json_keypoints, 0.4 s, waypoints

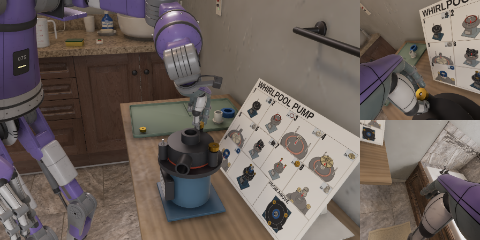R 392 -345 222, 0 0 -100, 100 0 0, 96, tips 15 -12 123, 21 106 124, 4 106 125, -13 107 122. L 534 131 202, 0 0 -100, 11 -99 0, 25, tips 15 -25 124, 23 -66 125, 7 -64 125, -10 -40 66. Base. Camera 828 -571 596, -40 80 -45, 89 45 1
{"right": {"points": [391.8, -344.7, 341.5, 333.7, -344.8, 221.5, 449.7, -344.8, 221.5], "thumb": [15.0, -12.0, 123.1], "index": [21.1, 105.6, 124.2], "middle": [4.0, 106.3, 125.3], "ring": [-12.5, 106.7, 121.6]}, "left": {"points": [534.0, 131.5, 322.2, 536.1, 108.5, 202.3, 531.0, 153.6, 202.2], "thumb": [14.8, -24.7, 124.1], "index": [23.3, -65.6, 124.9], "middle": [6.5, -64.4, 125.3], "ring": [-10.1, -40.3, 65.5]}, "base": [0.0, 0.0, 0.000]}

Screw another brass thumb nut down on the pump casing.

{"right": {"points": [391.0, -344.3, 342.1, 333.0, -344.3, 222.0, 449.0, -344.3, 222.1]}, "left": {"points": [534.2, 131.2, 322.2, 528.9, 115.6, 202.3, 538.3, 146.5, 202.2], "thumb": [15.8, -36.7, 122.1], "index": [23.3, -61.0, 123.9], "middle": [5.5, -57.8, 123.4], "ring": [-10.1, -40.1, 65.2]}, "base": [0.0, 0.1, 0.000]}
